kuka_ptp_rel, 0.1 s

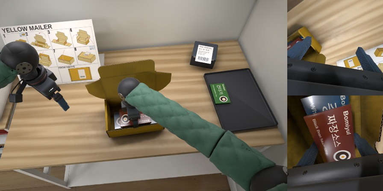R joints 27 47 -50 95 51 -82 -49, 692 -357 36, -1 0 -100, -100 8 1, 84. L joints 58 18 -73 95 60 -98 22, 724 -90 243, 0 0 -100, 75 66 0, 110. Torso joints 930. Base. Camera 298 -343 832, 52 -8 -85, -22 -97 -4

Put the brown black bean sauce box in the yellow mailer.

R: GRIP(95.3)
